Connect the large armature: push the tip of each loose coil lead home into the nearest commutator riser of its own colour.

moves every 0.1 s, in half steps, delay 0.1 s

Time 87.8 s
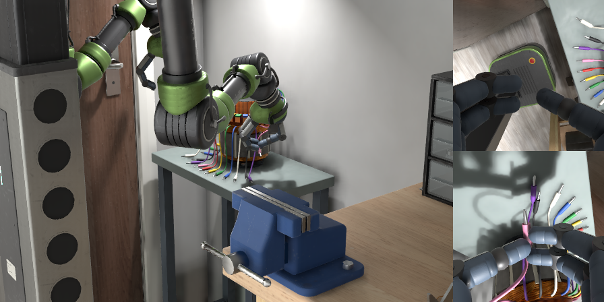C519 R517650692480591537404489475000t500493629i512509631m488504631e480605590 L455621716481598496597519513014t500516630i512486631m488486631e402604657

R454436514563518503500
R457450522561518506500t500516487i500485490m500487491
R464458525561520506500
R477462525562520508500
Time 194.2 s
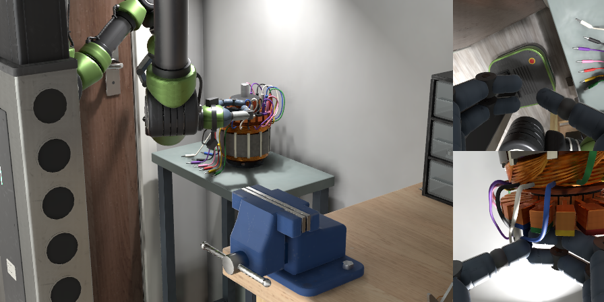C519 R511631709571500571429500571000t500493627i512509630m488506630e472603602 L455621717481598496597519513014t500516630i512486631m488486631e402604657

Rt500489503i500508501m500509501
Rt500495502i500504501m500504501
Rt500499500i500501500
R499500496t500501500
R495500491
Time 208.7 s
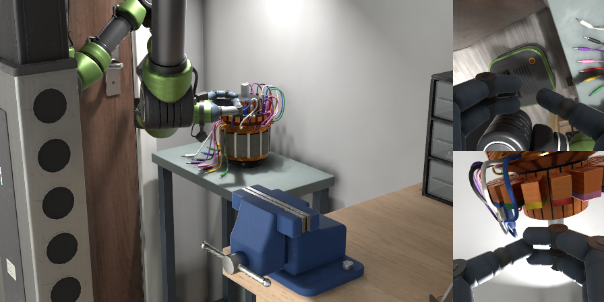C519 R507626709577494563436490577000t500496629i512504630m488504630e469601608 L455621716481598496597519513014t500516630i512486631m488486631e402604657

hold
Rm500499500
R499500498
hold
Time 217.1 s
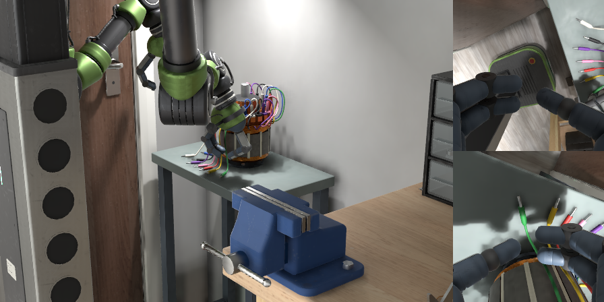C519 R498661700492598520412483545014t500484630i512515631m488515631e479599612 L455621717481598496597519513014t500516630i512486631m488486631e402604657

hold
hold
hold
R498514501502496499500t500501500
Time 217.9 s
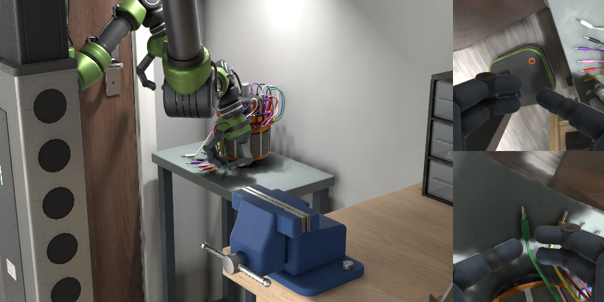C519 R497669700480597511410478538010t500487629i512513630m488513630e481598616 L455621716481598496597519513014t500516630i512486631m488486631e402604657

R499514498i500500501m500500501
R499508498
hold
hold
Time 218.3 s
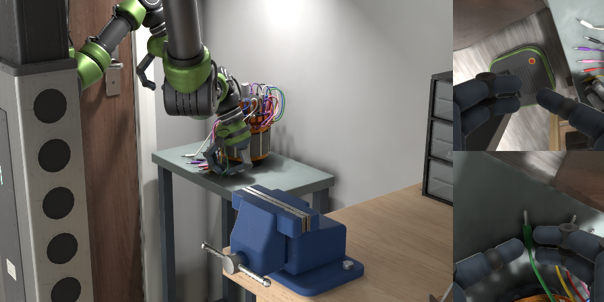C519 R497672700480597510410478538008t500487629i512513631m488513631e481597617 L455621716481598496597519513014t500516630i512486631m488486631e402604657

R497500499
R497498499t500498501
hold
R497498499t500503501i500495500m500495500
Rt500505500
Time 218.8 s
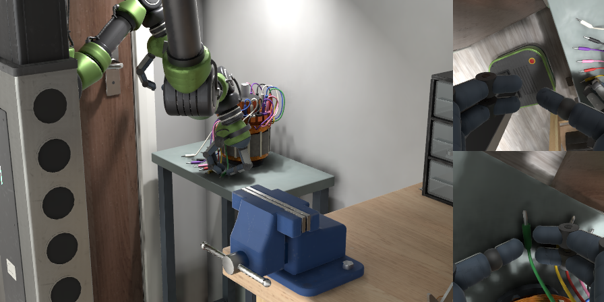C519 R497672700480597510410478538009t500487629i512513631m488513631e481597617 L455621716481598496597519513014t500516630i512486631m488486631e402604657

Rt500505500i500494500m500494500
Rt500505500i500494500m500494500
Rt500501499i500499499m500499499
Rt500504497i500496497m500497497
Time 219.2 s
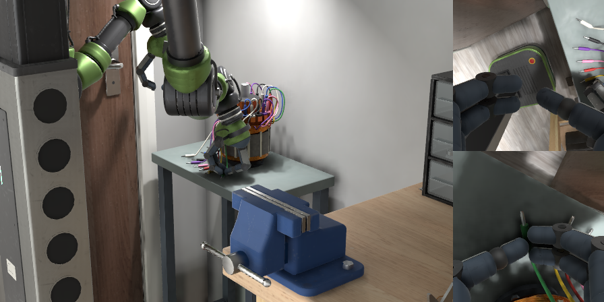C519 R497672701480597510410478538000t500492630i512508632m488507632e481597617 L455621716481598496597519513014t500516630i512486631m488486631e402604657

Rt500505497i500495497m500496497
hold
hold
Rt500505498
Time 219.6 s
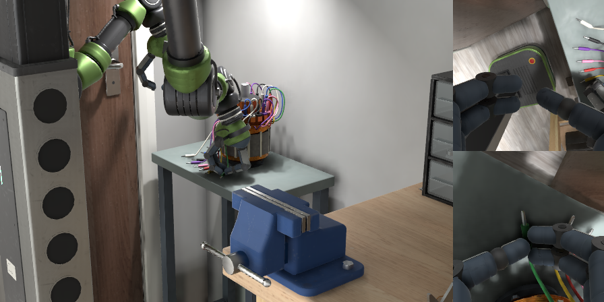C519 R497672701480597510410478538000t500493629i512508632m488506631e481597617 L455621716481598496597519513014t500516630i512486631m488486631e402604657

Ri500494497m500496498
R499496498t500506497
R499492498t500506496i500493496m500495497
R499484498t500507496
R499476498i500492495m500494497
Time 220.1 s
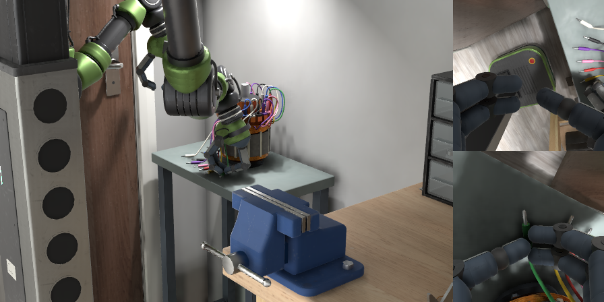C519 R497672701480597510410478538000t500493629i512508632m488506631e481597617 L455621716481598496597519513014t500516630i512486631m488486631e402604657

R499480498t500507495m500494496
hold
Rt500508495i500490494m500493496
hold
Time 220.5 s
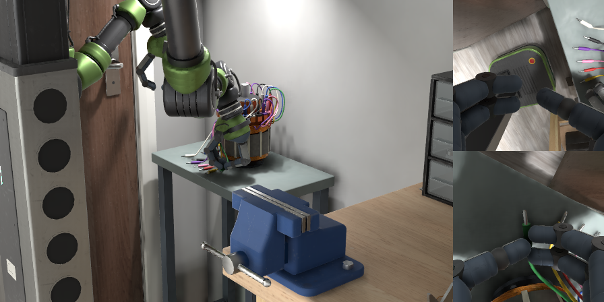C519 R497669701480597510410478538000t500493629i512509632m488506631e481597617 L455621716481598496597519513014t500516630i512486631m488486631e402604657

Rt500509494m500493495
hold
Rt500510493i500489493m500492495
R499494496502500499500
R492470484519498500500t500511492i500488492m500491494
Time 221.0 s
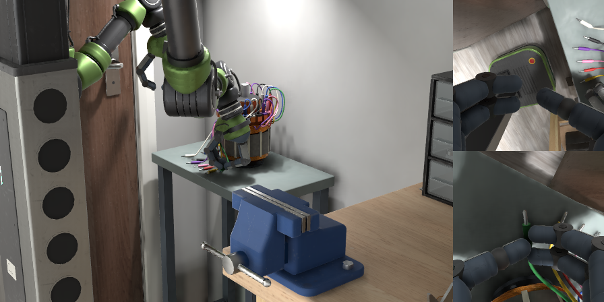C519 R497669701480597510410478538000t500493629i512509632m488505631e481597617 L455621716481598496597519513014t500516630i512486631m488486631e402604657

R485438469539494497500
R475412464556492495500
R464396470563494492500t500512491i500487491
R455394488563500492500t500513491i500486491m500490493
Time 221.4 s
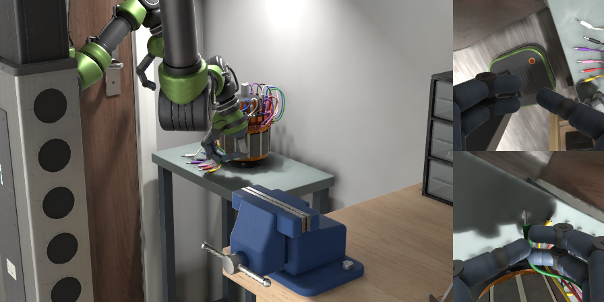C519 R495661698481595527409473531000t500493628i512509632m488505631e479603602 L455621717481598496597519513014t500516630i512486631m488486631e402604657

R451398505562504491500
R454412520560514489500
R461428527557524486500t500514490i500485490m500489492
R472444529552534486500
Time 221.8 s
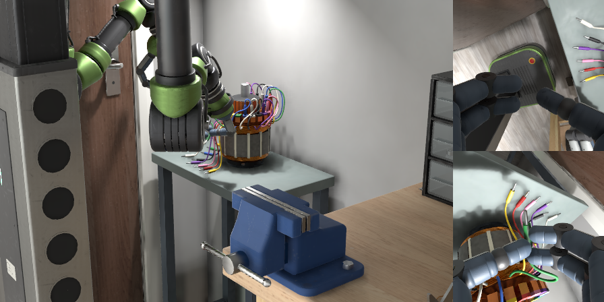C519 R487643698488580559407469522000t500494628i512509633m488505631e476605584 L455621716481598496597519513014t500516630i512486631m488486631e402604657

R481456530548538485500
R491464529545540484500t500515488i500484489m500488491
R499470526545542482500
R506474523544542480500
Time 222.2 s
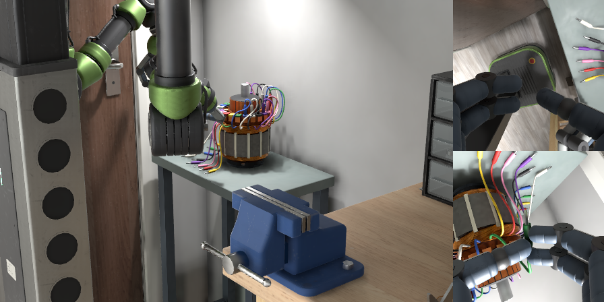C519 R484634704510559580410470533000t500494628i512509632m488505630e476605580 L455621716481598496597519513014t500516630i512486631m488486631e402604657

R511478519543542476500t500516487i500483488m500487491
R516480516542542475500
R521482512539542471500
R527484510535542468500
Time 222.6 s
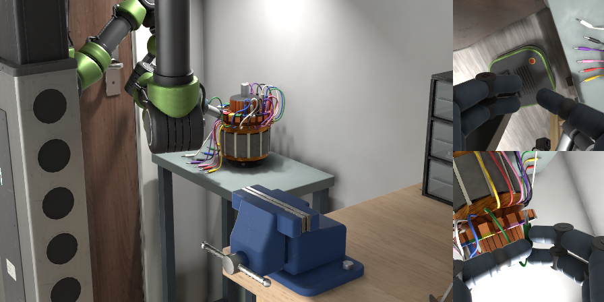C519 R487630708537535586417472547000t500494628i512509632m488505630e474605585 L455621716481598496597519513014t500516630i512486631m488486631e402604657

R532484506533542467500
R537486502528544465500
R542486498523544462500
R546486498513540464500
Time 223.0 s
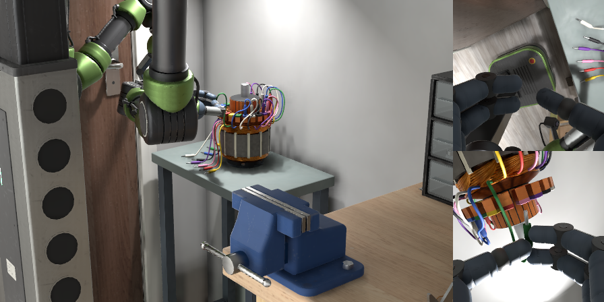C519 R492627709560511580424476560000t500494628i512509633m488505630e470604596 L455621716481598496597519513014t500516630i512486631m488486631e402604657

R552490498501532468500
R555498500484520480500
R553506500468508492500
R538506499470502498500
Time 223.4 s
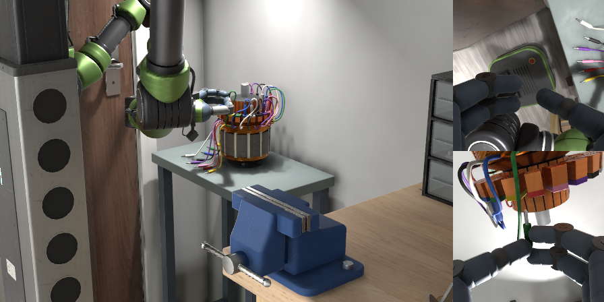C519 R502625709577492564436489576000t500494628i512509633m488505630e468601608 L455621717481598496597519513014t500516630i512486631m488486631e402604657

R520502497481500500500
hold
hold
hold
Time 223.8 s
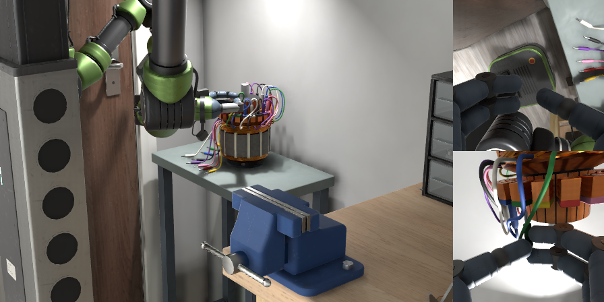C519 R507626709577500563437499577000t500494628i512509633m488505630e470601607 L455621716481598496597519513014t500516630i512486631m488486631e402604657

R497502499
R497504499
R497508497
R499510496499498498500
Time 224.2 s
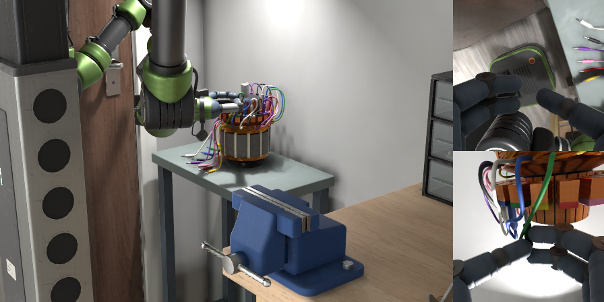C519 R506627710577501563437499577000t500494628i512509633m488505630e470601607 L455621717481598496597519513014t500516630i512486631m488486631e402604657

R499512496
R499510498
R499510498500500500500
Rt500517487i500482488
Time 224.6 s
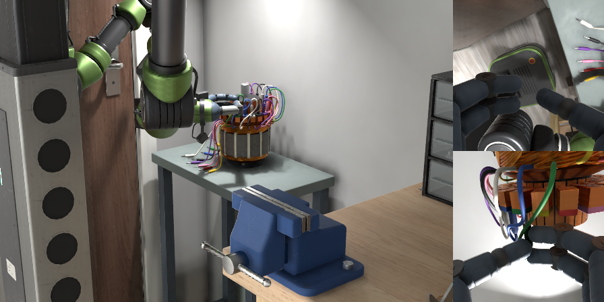C519 R506628709577500564436500577000t500494628i512509633m488505630e470601607 L455621716481598496597519513014t500516630i512486631m488486631e402604657

R499504498
hold
hold
R497506499t500520482i500479484m500483487
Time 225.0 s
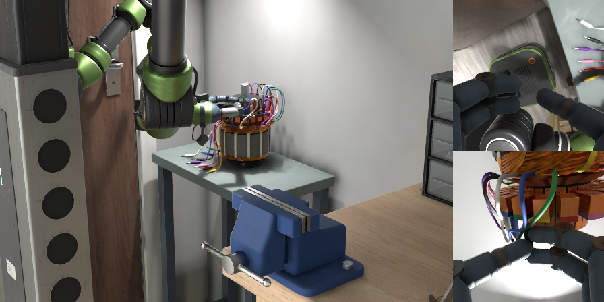C519 R506629709577500564436500577000t500494628i512509633m488505630e470601608 L455621716481598496597519513014t500516630i512486631m488486631e402604657

R497514497t500521481i500478483
R497520497m500482487
R497524497m500483487
R497522499
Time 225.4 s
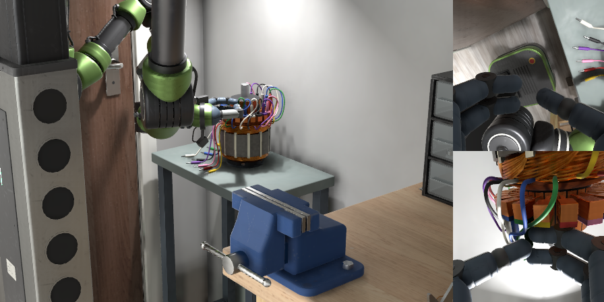C519 R506631709577499564436500577000t500494628i512509633m488504630e469600608 L455621716481598496597519513014t500516630i512486631m488486631e402604657

hold
hold
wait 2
R497506499
R497500497
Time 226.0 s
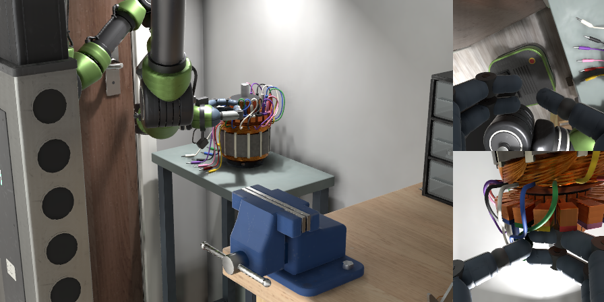C519 R506631709577499564436500577000t500494628i512509633m488504630e469600609 L455621716481598496597519513014t500516630i512486631m488486631e402604657

R497498497t500515487i500484488m500489491
Rt500502496i500496494m500501497
Rt500491501i500505497m500510500
Rt500490502i500507498m500511501
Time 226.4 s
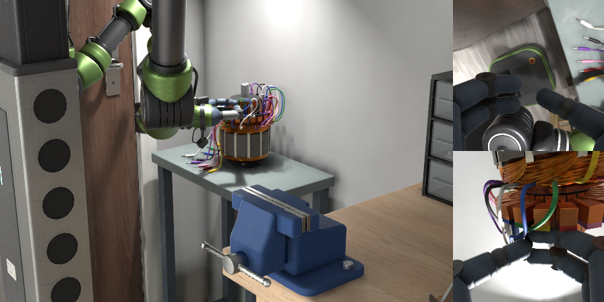C519 R506631709577500564436500577000t500493627i512509632m488505630e469601608 L455621717481598496597519513014t500516630i512486631m488486631e402604657

Rt500490503i500508500
Rt500496502i500506501m500504501
Ri500504501
R499498496i500502501
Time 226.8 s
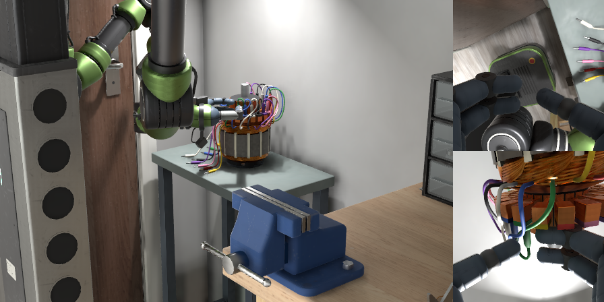C519 R506631709577500564436500577015t500484629i512516630m488515631e469601608 L455621716481598496597519513014t500516630i512486631m488486631e402604657

R493498492
R484498484
R475496477i500498500
R468492471
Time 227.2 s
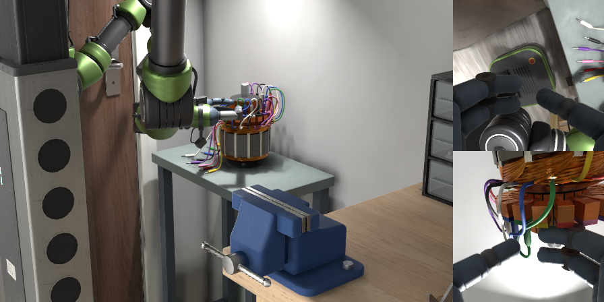C519 R505631709577500564436500577015t500484630i512517631m488515631e469601607 L455621717481598496597519513014t500516630i512486631m488486631e402604657

R475490477
hold
hold
hold
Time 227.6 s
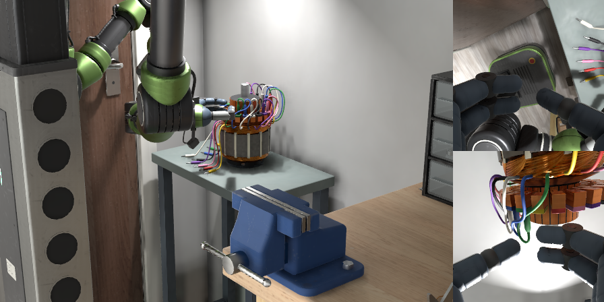C519 R501630705577500564436500577014t500484630i512515631m488515631e469602604 L455621716481598496597519513014t500516630i512486631m488486631e402604657

R521518463504496492500 L517504519508496487500
R540536427506490487500 L537508540515492476500
R556552395507486483500 L555512559520490465500
R559550390509484482500 L563512565521490463500
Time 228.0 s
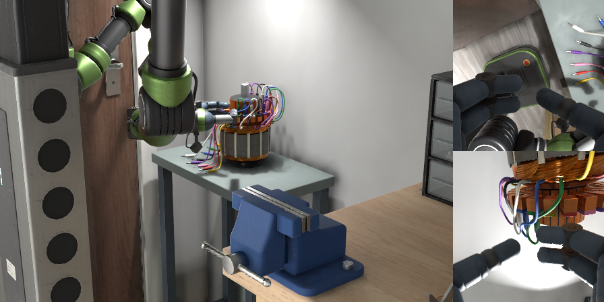C519 R503632700576497565435501576014t500484630i512515631m488515631e470603599 L458622720487599499598513515014t500516630i512486631m488486631e402604656

R559552390507484483500 L570514577516490467500
R557552393505484485500 L574514584508492474500
R557552393502484489500 L575510586494498489500
R557550393501486491500 L570506579480504505500
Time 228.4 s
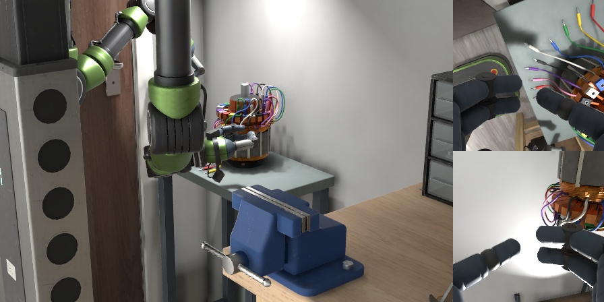C519 R512640684569488571429505570014t500484630i512515631m488515631e476605581 L468624730504600507598494521014t500516630i512486631m488486631e405605659

R557550393500488494500 L556502563473508518500
R555550391499490496500 L541502545469510526500
R555550391497494499500 L530500532470510528500
R552548390496496501500 L524498525470510528500
